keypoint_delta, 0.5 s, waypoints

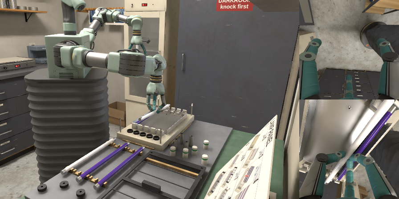R 34 414 1115, -2 100 -2, -87 0 49, 8, tips 0 -18 145, 2 7 145, -8 6 142. L -87 219 1678, 0 100 0, 10 0 -99, 142, tips 0 82 147, 71 -41 147, -71 -41 147. Base. Camera 1359, 1 30 95, 100 -2 0

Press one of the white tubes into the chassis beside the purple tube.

R499502498517499491482499508t500529481i471477467m527483476 L500500500500500500500500500 B500500500
